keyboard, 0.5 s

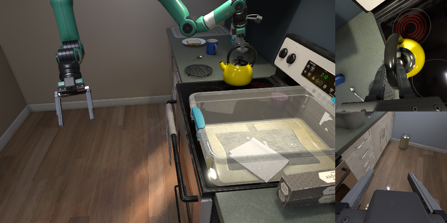R -298 411 573, 26 54 -80, -95 0 -31, 80. L 371 394 1137, 29 92 25, -18 32 -93, 19. Base. Camera 1522, -2 56 83, 100 3 0

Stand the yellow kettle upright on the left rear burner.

L> x19 B 135 24 8.8
